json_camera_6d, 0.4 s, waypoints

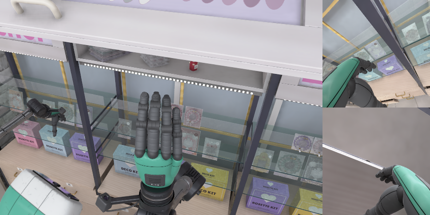R -18 2 443, 5 -97 23, -3 -23 -97, 91, tips 15 -6 125, 21 100 126, 4 100 125, -12 100 121, -28 100 105. L -519 97 1305, -1 81 58, -6 58 -81, 96, tips 15 12 123, 21 -106 124, 4 -106 125, -13 -107 122, -28 -104 102. Camera 965, 1 -81 -59
{"right": {"position": [-0.018, 0.002, 0.443], "rotation": [-0.998, -0.041, 0.037, -0.027, -0.226, -0.974], "gripper": 0.091, "thumb": [0.015, -0.006, 0.125], "index": [0.021, 0.100, 0.126], "middle": [0.004, 0.100, 0.125], "ring": [-0.012, 0.100, 0.121], "little": [-0.028, 0.100, 0.105]}, "left": {"position": [-0.519, 0.097, 1.305], "rotation": [0.998, 0.047, -0.043, -0.062, 0.583, -0.810], "gripper": 0.096, "thumb": [0.015, 0.012, 0.123], "index": [0.021, -0.106, 0.124], "middle": [0.004, -0.106, 0.125], "ring": [-0.013, -0.107, 0.122], "little": [-0.028, -0.104, 0.102]}}

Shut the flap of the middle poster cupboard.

{"right": {"position": [-0.029, -0.031, 0.370], "rotation": [-0.980, 0.049, 0.191, -0.196, -0.131, -0.972], "gripper": 0.091, "thumb": [0.015, -0.007, 0.125], "index": [0.021, 0.099, 0.126], "middle": [0.004, 0.100, 0.125], "ring": [-0.012, 0.100, 0.122], "little": [-0.028, 0.101, 0.105]}, "left": {"position": [-0.519, 0.097, 1.305], "rotation": [0.998, 0.047, -0.043, -0.062, 0.583, -0.810], "gripper": 0.096, "thumb": [0.015, 0.012, 0.123], "index": [0.021, -0.106, 0.124], "middle": [0.004, -0.106, 0.125], "ring": [-0.013, -0.107, 0.122], "little": [-0.028, -0.104, 0.102]}}
